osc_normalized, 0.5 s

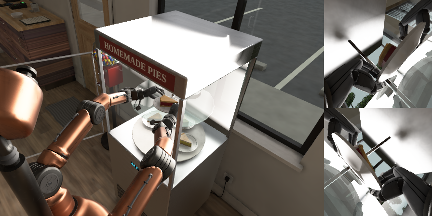R 743 153 318, 80 24 -55, 53 17 83, 4, tips 11 27 103, 18 42 104, 3 45 104, -11 44 103. L 761 287 319, 71 -42 -56, -48 29 -83, 4, tips 9 -26 103, 18 -42 104, 3 -44 104, -11 -41 102. Camera -24 -434 1077, 58 53 -62, 71 -70 6

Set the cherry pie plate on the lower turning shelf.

[-0.145, -0.006, 0.143, 0.086, -0.295, 0.006, 1.00, 0.000, 0.000, 0.000, 0.000, 0.000, 0.000, 0.000, 0.000, 0.000, 0.000, 0.000, 0.000, -0.142, 0.016, 0.140, -0.153, -0.271, 0.005, 0.98, 0.000, 0.000, 0.000, 0.000, 0.000, 0.000, 0.000, -0.003, 0.008, 0.000, 0.000, 0.000]
